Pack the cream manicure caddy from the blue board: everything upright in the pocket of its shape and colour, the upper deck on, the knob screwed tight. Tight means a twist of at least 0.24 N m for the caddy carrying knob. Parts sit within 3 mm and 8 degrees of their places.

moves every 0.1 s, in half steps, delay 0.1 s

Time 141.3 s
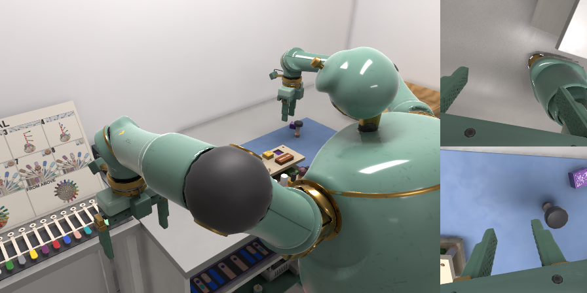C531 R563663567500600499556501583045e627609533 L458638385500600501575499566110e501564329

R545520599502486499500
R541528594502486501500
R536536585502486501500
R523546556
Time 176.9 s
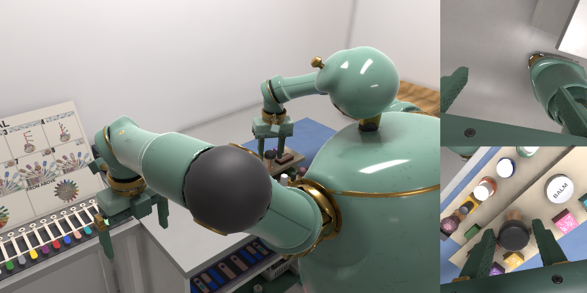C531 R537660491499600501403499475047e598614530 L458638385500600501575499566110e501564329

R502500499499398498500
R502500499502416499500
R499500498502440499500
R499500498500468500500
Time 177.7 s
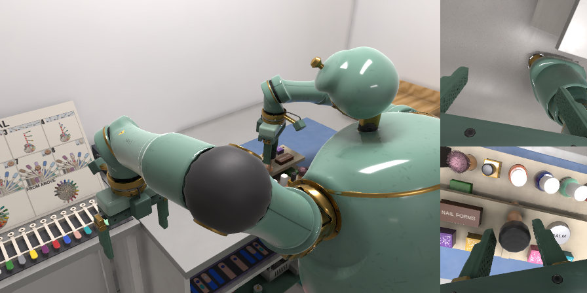C531 R537660491499600501457500410047e596623529 L458638385500600501575499566110e501564329

R500500500500502500461
hold
R500500500500504500500
R501500502500526500500
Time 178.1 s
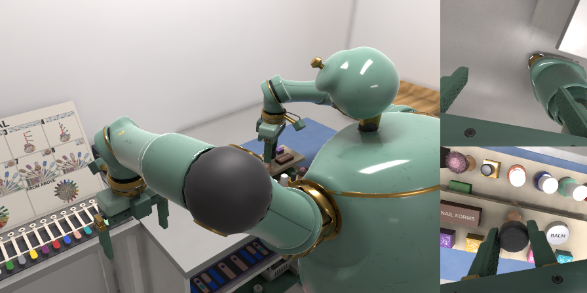C531 R537660491499600500456500410034e596623529 L458638385500600501575499566110e501564329

R501500502500554500500e505486503
R501500502500582500500
R501500502501600502500
R501500502501608502500
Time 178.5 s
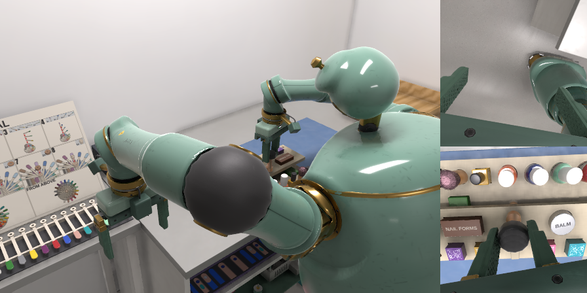C531 R537660491499600500428500431034e596620529 L458638385500600501575499566110e501564329

R501500502500612500500e506460500
R501498502498612501500
R500498500499610502500
R500498500501610502500
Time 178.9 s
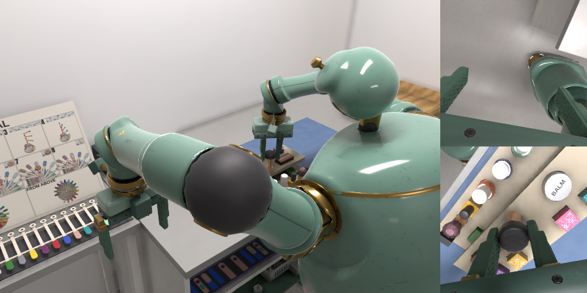C531 R537660491500600500400499502034e598611530 L458638385500600501575499566110e501564329

R501498502501612502500
R499498502501610502500
R499498502501610502500
R499498502501610502500e501462489
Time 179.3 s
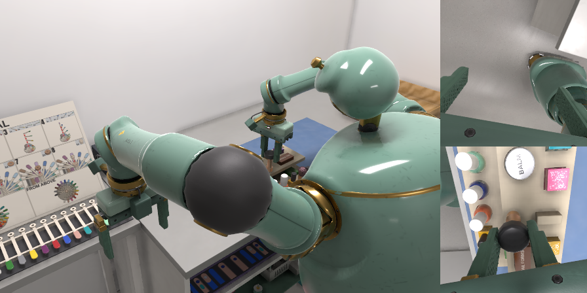C531 R537660491500600500432500573034e599602528 L458638385500600501575499566110e501564329

R499498502501610502500
R499498502501610502500
R499498502501610502500
R499498502500610500500
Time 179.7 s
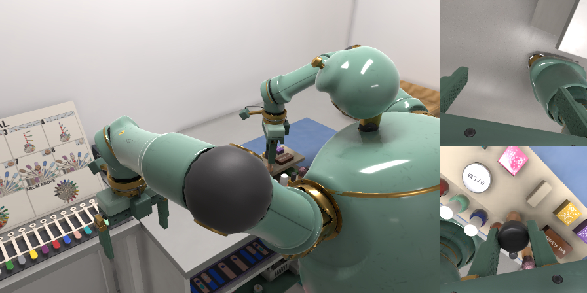C531 R537660491499600500505500600034e600594526 L458638385500600501575499566110e501564329

R499498502500608500500
R499498502501610502500
R499498502501610502500
R499498504499610502500
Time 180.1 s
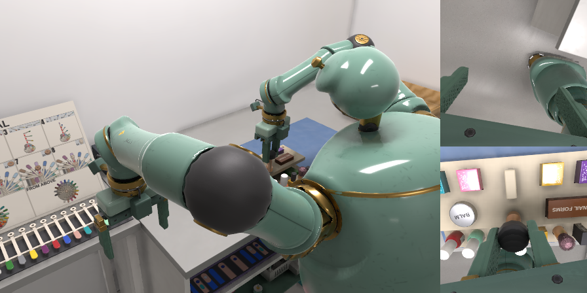C531 R537660491500600500575500566034e599584522 L458638385500600501575499566110e501564329

R499498504499610502500
R499498504501610502500
R499498504501606502500
R499498504501586504500
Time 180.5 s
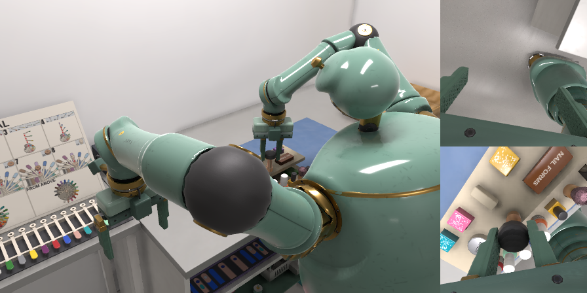C531 R537660491500600500600500493034e598575516 L458638385500600501575499566110e501564329

R499498504501564504500
R499496504502536501500
hold
hold
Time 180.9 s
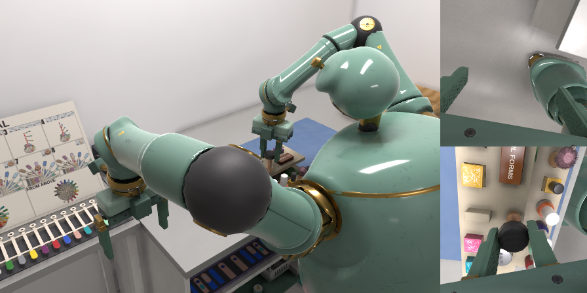C531 R537660491500600499585500447034e597570511 L458638385500600501575499566110e501564329

R499496504502500501513
hold
hold
hold
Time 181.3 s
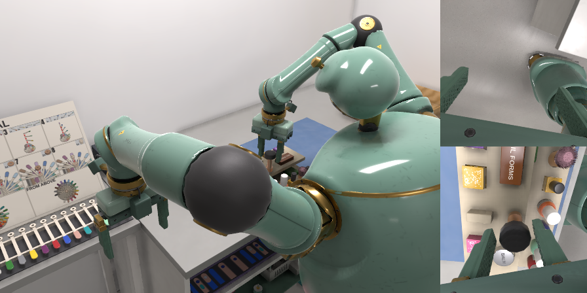C531 R537660491500600500584500446047e597570511 L458638385500600501575499566110e501564329

R500500500500494500500
R500500500500472500500
R502500499500446500500
R501500498500420500500
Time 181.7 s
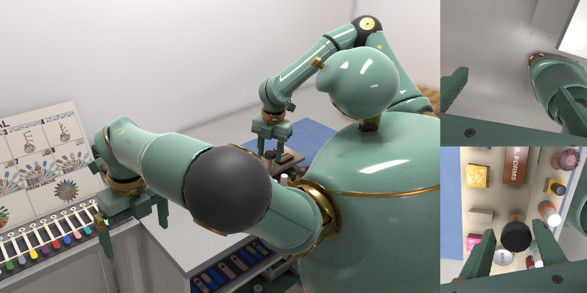C531 R536660492499600501589501453047e597571512 L458638385500600501575499566110e501564329

R502500499502402499500
R502500499502394499500
R502500499501392498500
R500500500501392498500
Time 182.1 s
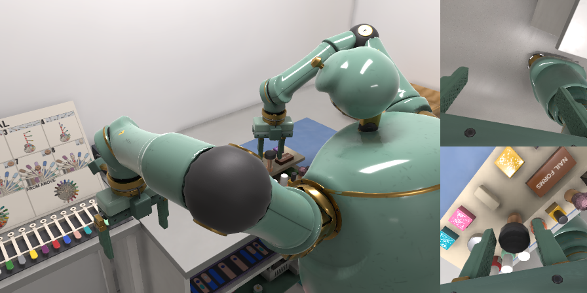C531 R537660491499600501600501508047e599578518 L458638385500600501575499566110e501564329

R499500498500392500500
R499500498500392500500
R502500499502392499500
R502500499501392498500
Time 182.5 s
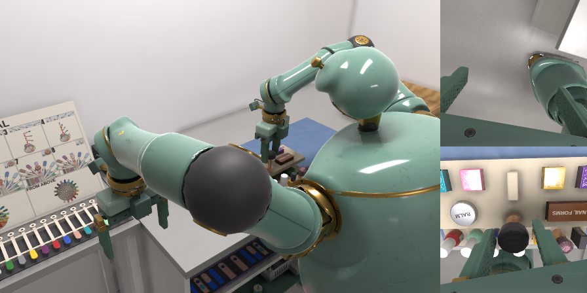C531 R536660491499600500556501583047e600588524 L458638385500600501575499566110e501564329

R502500499501392498500
R500500500502392499500
R499500498500392500500
R501500498499392498500
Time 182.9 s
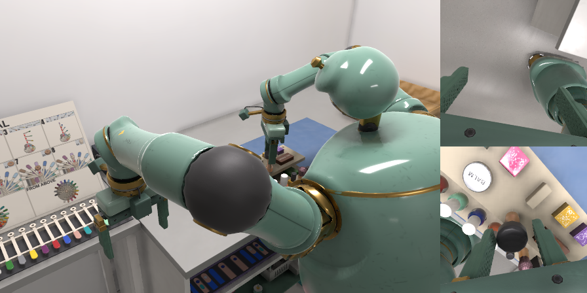C531 R537660491499600501480499598047e600596527 L458638385500600501575499566110e501564329

R502500499502392499500
R500500500502392499500
R500500500502392499500e494550508
R501500498502392499500
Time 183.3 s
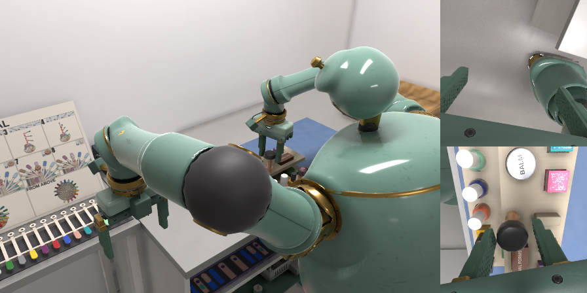C531 R537660491499600500416499555047e599605529 L458638385500600501575499566110e501564329

R502502499502392499500
R499500498501392498500
R499500498501392498500
R502500499500392500500
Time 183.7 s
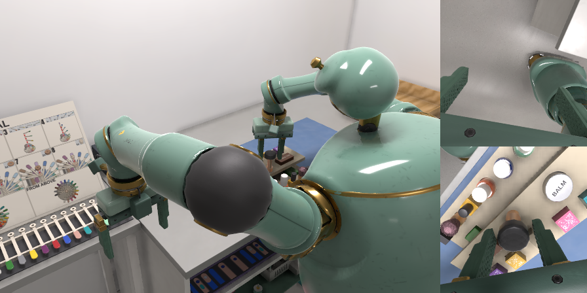C531 R537660491499600501402499479047e597614530 L458638385500600501575499566110e501564329

R502500499500396500500
R502500499500414500500e493538496
R500500500502438499500
R500500500502466499500
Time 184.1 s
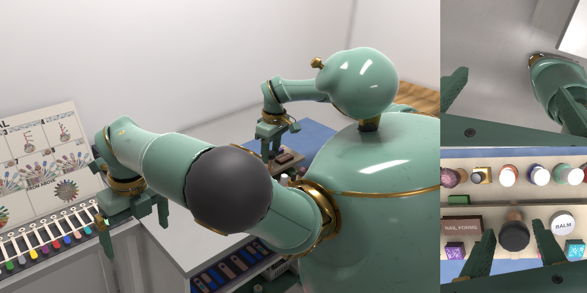C531 R537660491499600500441500419047e596622529 L458638385500600501575499566110e501564329

R499500498500488500500
hold
R502498499500502500460
R502498499500502500460
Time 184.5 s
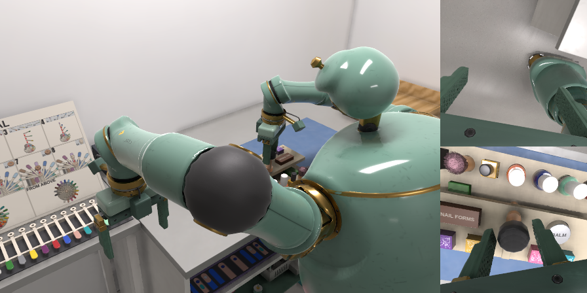C531 R536660491499600500454500411047e595624529 L458638385500600501575499566110e501564329

R502498499500500500460
R500500500500500500490
R500500500500504500490
R500500500500526500490
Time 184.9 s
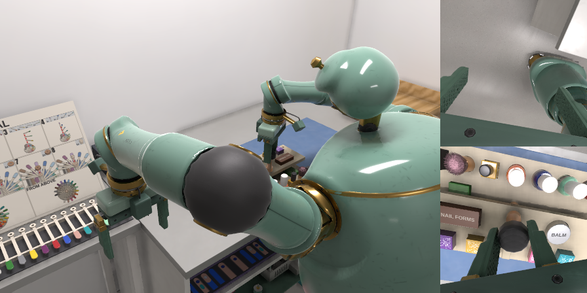C531 R536660491499600500454500411034e595624529 L458638385500600501575499566110e501564329

R500500500500554500500
R502500499500582500500
R502500499501600502500e509466503
R500500500499606502500
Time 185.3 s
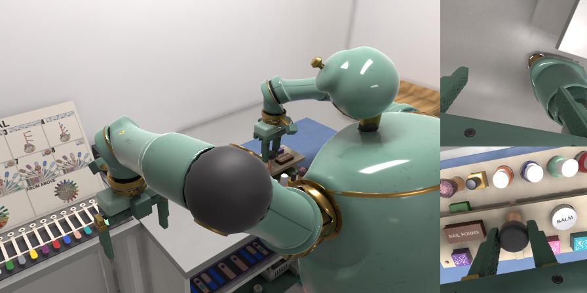C531 R537660491499600501420500440034e596619530 L458638385500600501575499566110e501564329

R500500500498608501500
R500498500498610501500
R500498500501610502500
R500498500501608502500e505462496
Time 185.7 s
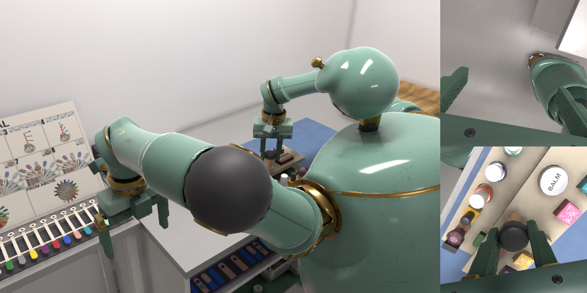C531 R537660491500600500401500516034e598611530 L458638385500600501575499566110e501564329

R500498500501608502500
R498498501499610502500
R498498501501610502500
R498498501501608502500
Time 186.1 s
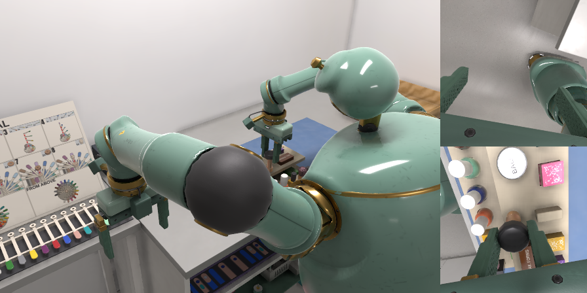C531 R537660491500600500434500575034e599602528 L458638385500600501575499566110e501564329

R499498502501608502500
R499498502501608502500
R499498502501610502500
R499498502501610502500
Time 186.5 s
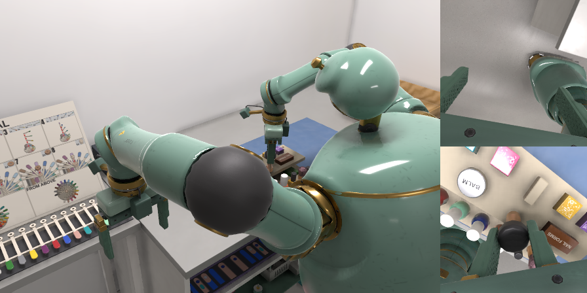C531 R537660491499600500517500599034e600593526 L458638385500600501575499566110e501564329

R499498502500608500500
R499498502500608500500
R497498503501610502500e498462480
R497498503501610502500
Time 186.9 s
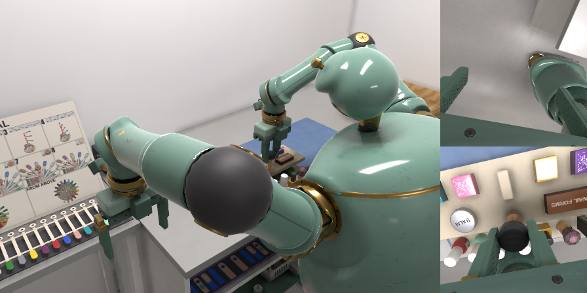C531 R537661491500600500583500557034e599584522 L458638385500600501575499566110e501564329

R497498505501608502500
R499498504501608504500
R499498504501606504500
R499498504501586504500
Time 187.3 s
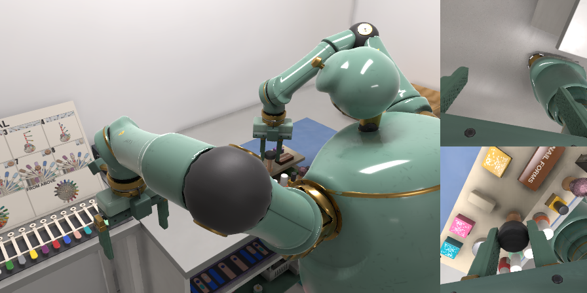C531 R537661491500600500598500481034e598576516 L458638385500600501575499566110e501564329

R499496504501562502500
R499496504502534501500
R499496504502512501500
hold
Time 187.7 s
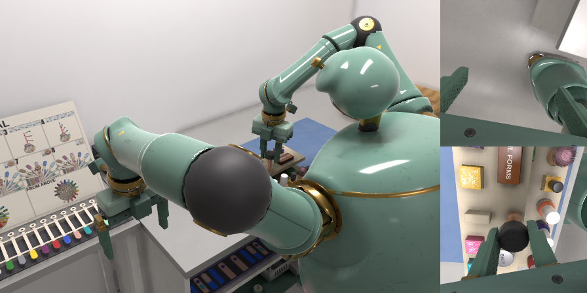C531 R537661491500600500584500445034e597570511 L458638385500600501575499566110e501564329

hold
R499496504502498501513
hold
hold
